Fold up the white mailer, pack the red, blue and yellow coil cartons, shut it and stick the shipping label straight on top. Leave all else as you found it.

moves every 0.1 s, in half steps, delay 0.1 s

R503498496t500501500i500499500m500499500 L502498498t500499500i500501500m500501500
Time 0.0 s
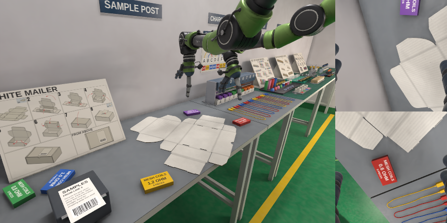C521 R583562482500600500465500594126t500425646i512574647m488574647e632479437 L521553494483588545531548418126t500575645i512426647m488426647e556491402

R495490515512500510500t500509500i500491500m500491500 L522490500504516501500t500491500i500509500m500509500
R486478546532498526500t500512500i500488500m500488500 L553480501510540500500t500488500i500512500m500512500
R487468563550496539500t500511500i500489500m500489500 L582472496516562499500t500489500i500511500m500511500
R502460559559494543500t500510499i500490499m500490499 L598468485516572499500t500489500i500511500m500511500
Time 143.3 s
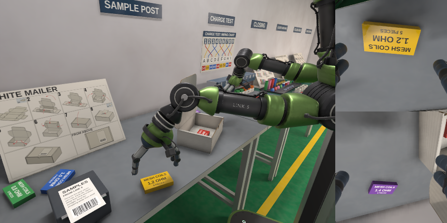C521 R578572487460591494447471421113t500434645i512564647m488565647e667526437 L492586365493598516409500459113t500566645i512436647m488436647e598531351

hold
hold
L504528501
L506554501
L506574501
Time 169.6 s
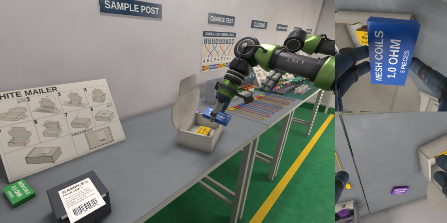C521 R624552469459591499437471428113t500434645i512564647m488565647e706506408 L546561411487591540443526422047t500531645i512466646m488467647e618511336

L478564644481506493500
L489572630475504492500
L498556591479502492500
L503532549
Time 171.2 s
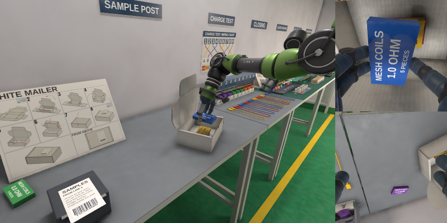C521 R624552469459591499437471428113t500434645i512564647m488565647e706506408 L542576440494596526441518422047t500531645i512466646m488467647e600503367

L502522500491502505500
L502546500482504509500
L504568501474506512500
L504572501473506514500
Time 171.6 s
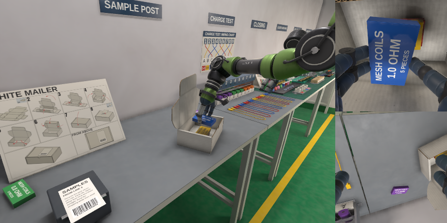C521 R624552469459591499437471428113t500434645i512564647m488565647e706506408 L542580440492597521439512421047t500531645i512466646m488467647e599502369

L502562500480504511500
L502548498
L502528498
hold
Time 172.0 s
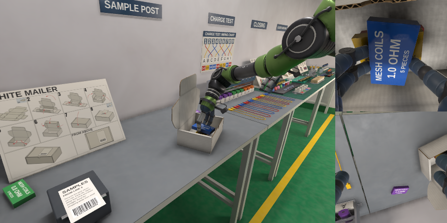C521 R624552470459591499437471428113t500434645i512564647m488565647e706506408 L542591441487599511437500422047t500531645i512466646m488467647e595494381

hold
hold
hold
hold
Lt500493499i500504500m500507499
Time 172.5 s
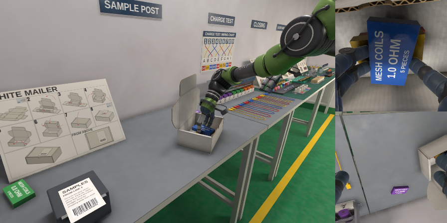C521 R624552469459591499437471428113t500434645i512564647m488565647e706506408 L542591441487599511437500422047t500531645i512467646m488467647e595494382

Lt500499500i500500501m500501500
Lt500501500i500498500m500498500
Lt500503500i500497500m500497500
Lt500504500i500496500m500496500
Lt500510500i500491500m500493500
Lt500512500i500486500m500491500
Li500485500
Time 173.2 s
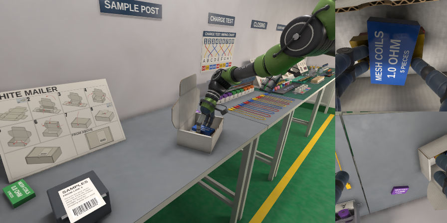C521 R624552469459591499437471428113t500434645i512564647m488565647e706506408 L542591441487599511437500422061t500539646i512461646m488461647e595494382

Li500487500
hold
hold
Li500501500
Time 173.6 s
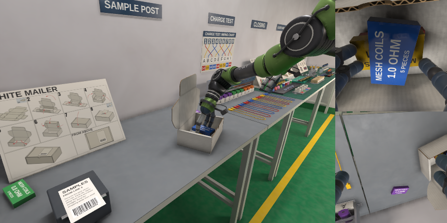C521 R624552469459591499437471428113t500434645i512564647m488565647e706506408 L542592441487599511437500422078t500546646i512446646m488455647e595494382

L500484498502500498500i500507500
L501460496507500497500i500508500
L499432496516498493500i500507500
L499410494527494486500
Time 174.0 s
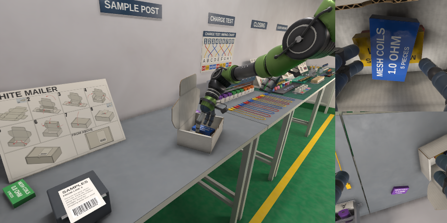C521 R624552470459591499437471428113t500434645i512564647m488565647e706506408 L542588441488598512437502422075t500546646i512453646m488455647e596496380

L499414494529492485500
L501440494
L501472496511498496500
hold
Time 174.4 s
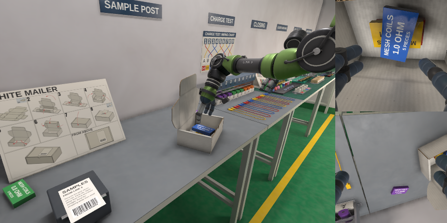C521 R624552469459591499437471428113t500434645i512564647m488565647e706506408 L542576440493597525441516421074t500546646i512455646m488455647e599502368

hold
hold
R449486515502510513500t500504500i500496500m500496500 L497482481525474496500t500496500i500504500m500504500
R395470528501520527500t500512500i500488500m500489500 L492466462548446492500t500488500i500512500m500512500
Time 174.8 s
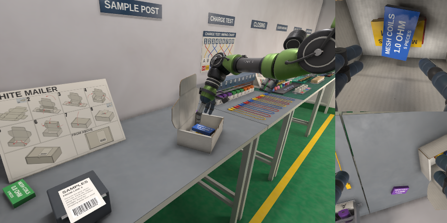C521 R623552470458591499437470428111t500435646i512564647m488564647e706506409 L542576441493596528442519421073t500545646i512456646m488456647e600503366

R347458538500528536500t500512500m500489500 L496454432563422487500i500512500
R332454533495534540500t500512500i500489500m500489500 L505450412568412482500t500498500i500502500m500502500
R325452524491538541500t500512500i500488500m500489500 L521452390565408477500t500488498i500509499m500509499
R325450514486542542500t500512500i500488500m500488500 L534454378560404472500t500497500i500502500m500502500
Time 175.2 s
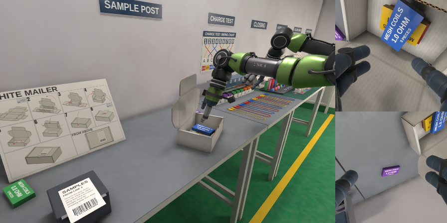C521 R597545476441580507433456440082t500450646i512549647m488550647e691510420 L541568429481582554484552416053t500535646i512465646m488465647e610510347

R325448502482544542500t500512500i500488500m500488500 L538454377555404465500t500487497i500510498m500510498
R325446489479548541500t500512500i500488500m500488500 L532456386552402460500t500502501i500501501m500501500
R326448475473552538500t500510500i500489500m500488500 L506458410548404458500i500500501
R328448463467554535500t500507499i500494499m500494499 L473462434545404455500t500505501
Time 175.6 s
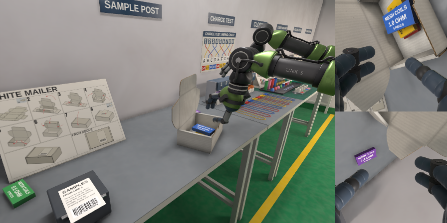C521 R568537475427567516433435464053t500465646i512535647m488536647e674511429 L546561411464569562537572441043t500530645i512470647m488470646e624511330

R331448448462558532500t500503500i500497500m500498500 L425464462543406453500i500499500
R335450432459564527500t500506499i500495499m500495499 L385468482541408450500m500499500
R346452408455570523500t500514497i500489498m500489498 L355470495537414450500
R364458395455570514500t500503500i500498500m500497500 L339476494533420449500
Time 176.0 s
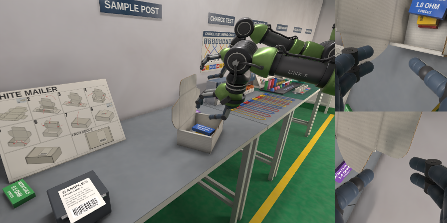C521 R544530468424560527437422497043t500470645i512530646m488531646e658508432 L534556406452567557572567481046t500532645i512469647m488469647e623511332

R407470415466552508500t500495501i500503501m500502501 L334480485530426446500
R454482449 L342484476526432446500
L388488478518450458500
L442490486
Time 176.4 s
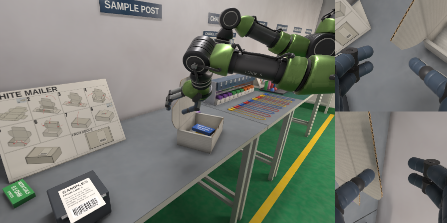C521 R529526455431562536444422528045t500469645i512531647m488530647e640502431 L504553403452574548588539528046t500532645i512469647m488469647e597508342

R506496501 L483494495
hold
L502498500500500500500
hold
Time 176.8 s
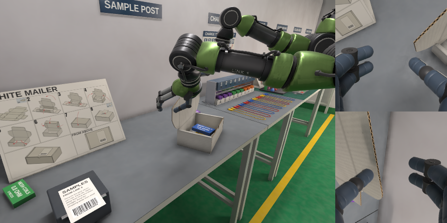C521 R529525456430562536445422528045t500468645i512531647m488531647e640502431 L502553403453575546588535532046t500532645i512469647m488469647e595507342

hold
hold
hold
R504498503 L506498501
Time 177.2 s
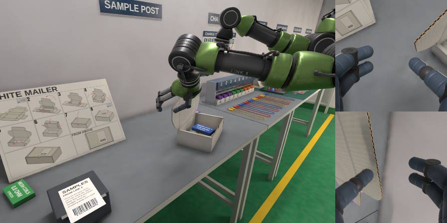C521 R529526455430562536445422528045t500468645i512531647m488531647e640502431 L502553403453575546588535532046t500532645i512469647m488469647e594507342

hold
L506498503
hold
R502498500
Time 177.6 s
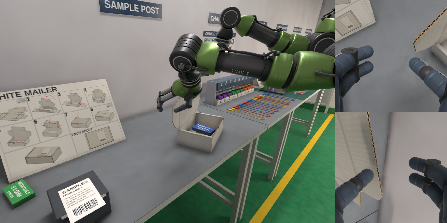C521 R529525456430562536445422528045t500468645i512531647m488531647e640502431 L502553403453575546588535532046t500532645i512469647m488469647e595507342

hold
hold
R504524501496500497500
R502550500495500493500
R502572502494500489500
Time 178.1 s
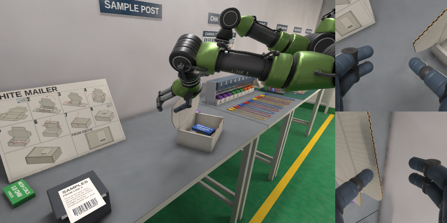C521 R529527456431563536444422528045t500468645i512531647m488531647e640502431 L502553403453575546588535532046t500532645i512469647m488469647e595507342

R502576502494500487500
R502556500
R504530501497500495500
hold
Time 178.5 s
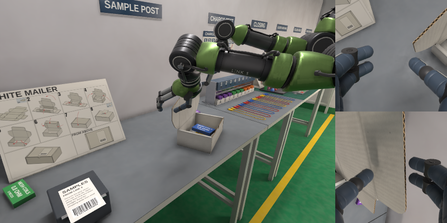C521 R529538456435568534439427531045t500468645i512531647m488531647e639502431 L502553403453575546588535532046t500532645i512469647m488469647e595507343

hold
hold
hold
R504498499t500505500i500495500m500495500
hold
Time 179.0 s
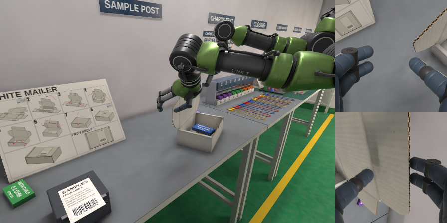C521 R529539456435568533439427531045t500468645i512531647m488531647e639502431 L502553403453575546588535532046t500532645i512469647m488469647e595507342

R507496497t500505500i500495500m500495500
R507496497t500505500i500495500m500495500
R509494497t500505500i500495500m500495500
R509496497t500505500i500495500m500495500
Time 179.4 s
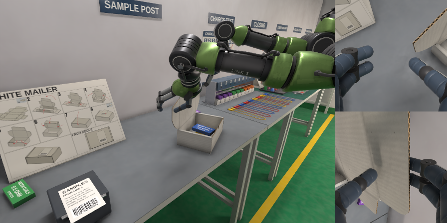C521 R529539456435568533439427531032t500475645i512525647m488524647e640502431 L502553403453575546588535532046t500532645i512469647m488469647e595507342

R509496497t500505500i500495500m500495500
Rt500505500i500495500m500495500
R507496497t500505500i500495500m500495500
R507496497t500505500i500495500m500495500
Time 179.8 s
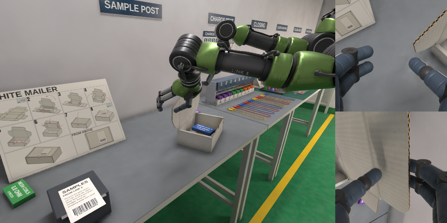C521 R530538455435568533439427531022t500480645i512520647m488519647e640502431 L502553403453575546588535532046t500532645i512469647m488469647e595507342

R509494497t500505500i500495500m500495500
R511496498502500502500t500505500i500495500m500495500
R517502493511500520500t500505500i500495500m500494500
R526510488521500540500t500505500i500495500m500494500
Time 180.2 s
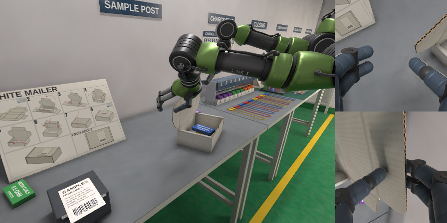C521 R531538455435568533439427531011t500486645i512514647m488514647e641502431 L502553403453575546588535532046t500532645i512469647m488469647e595507342

R533516486528500558500t500500501i500494500m500499500
R535520484533500565500t500504498i500495498m500495498
R533524486535500567500t500509495i500491495m500490495
R529528487535500567500t500513493i500487493m500485493
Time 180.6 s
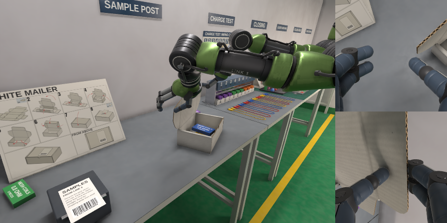C521 R534539453421545541460411521007t500489645i512513648m488513648e657508428 L502553403453575546588535532046t500532645i512469647m488469647e595507342

R526534488535498567500m500486494
R526538488532498562500t500512495
R527546484525496551500t500511496
R527552484518496538500
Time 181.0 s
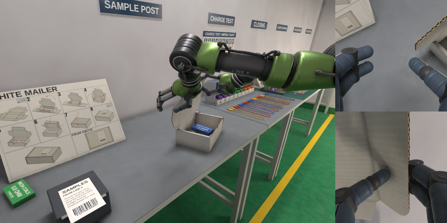C521 R538543452412506547494400502003t500491643i512512646m488511646e672511426 L502553403453575546588535532046t500532645i512469647m488469647e594507343

R521560487512496524500
R514564490507498516500t500505498i500487494m500486494
R505566497504498511500i500486494
R496562501503498507500i500488495
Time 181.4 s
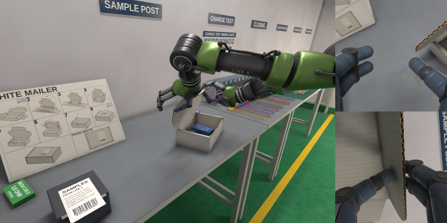C521 R542551450412486545513401494000t500495643i512510645m488510646e673511426 L503553403453575546588535532046t500532645i512469647m488469647e594507343

R494546501i500490496m500489495
Rt500507496
Rt500509496i500491497
Rt500509495m500489496
